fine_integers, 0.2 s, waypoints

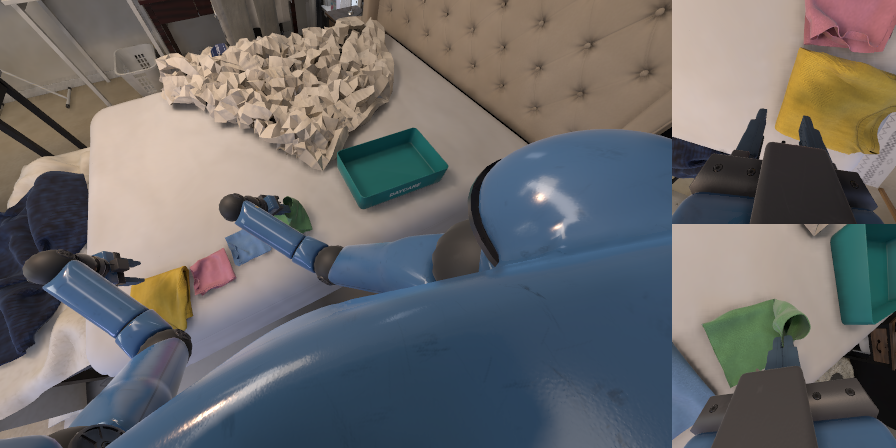R 560 -62 110, 20 -60 -78, -15 -80 58, 3. L 555 446 111, 21 -7 -97, -98 3 -22, 48. Base. Camera 88 -29 809, 42 -22 -88, -45 -89 0
56003,-6179,10993,24855,-998,3144,287,55470,44629,11072,-20981,21731,-3035,4782,0,0,0

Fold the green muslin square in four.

56177,-4278,9597,24494,-1403,3242,522,55472,44631,11085,-20983,21732,-3038,4782,0,1,2
